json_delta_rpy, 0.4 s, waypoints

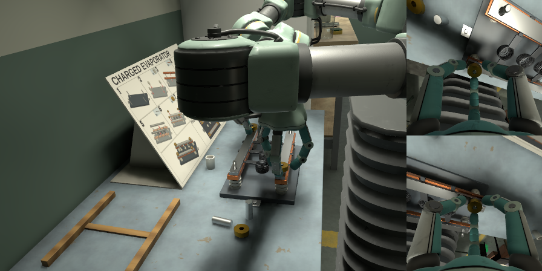R 441 -144 926, 0 0 -100, -19 -98 0, 35, tips 0 -26 146, 22 13 146, -23 13 146. L 342 66 928, 1 0 -100, 79 -61 1, 35, tips 0 25 146, 22 -13 146, -22 -13 146. Base. Camera 272 738 1289, 31 -87 -39, -95 -30 -8

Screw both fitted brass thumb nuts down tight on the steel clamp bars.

{"right": {"position": {"x": 0.2, "y": -0.3, "z": 0.5}, "rotation": {"roll": 0.1, "pitch": 0.0, "yaw": 56.2}, "thumb": {"thumb_x": 0.0, "thumb_y": 0.3, "thumb_z": 0.1}, "index": {"index_x": 0.3, "index_y": 0.2, "index_z": 0.1}, "middle": {"middle_x": 0.8, "middle_y": 0.2, "middle_z": 0.3}}, "left": {"position": {"x": 0.0, "y": 0.7, "z": 0.1}, "rotation": {"roll": -0.1, "pitch": 0.0, "yaw": 53.8}, "grip": 0.25, "thumb": {"thumb_x": 0.0, "thumb_y": -0.6, "thumb_z": -0.1}, "index": {"index_x": 0.1, "index_y": -0.1, "index_z": -0.1}, "middle": {"middle_x": -0.1, "middle_y": -0.1, "middle_z": 0.0}}, "base": {"forward": 0.1, "left": 0.0, "turn_left": 0.0}}
